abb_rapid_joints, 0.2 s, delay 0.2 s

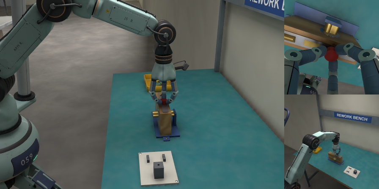R joints -22 30 74 -5 65 102, 523 216 122, 0 0 -100, 21 -98 0, 19, tips 0 -18 145, 16 6 145, -13 11 145. Torso joints 174. Base. Camera 747 -661 577, -30 85 -43, 95 32 -3
MoveAbsJ [-22.5,29.9,74.4,-4.6,65.4,102.1], vmax, fine, tool0;
g_MoveTo 18.6;
Set_thumb [0.0,-17.8,144.8];
Set_index [15.9,6.2,144.8];
Set_middle [-12.9,11.0,144.6];
Set_torso [174.1];
Set_base [0.0,0.0,0.0];

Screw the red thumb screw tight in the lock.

MoveAbsJ [-22.5,29.9,74.2,-4.6,65.5,102.7], vmax, fine, tool0;
g_MoveTo 28.6;
Set_thumb [0.0,-24.1,145.1];
Set_index [21.0,9.2,145.4];
Set_middle [-18.0,13.4,145.2];
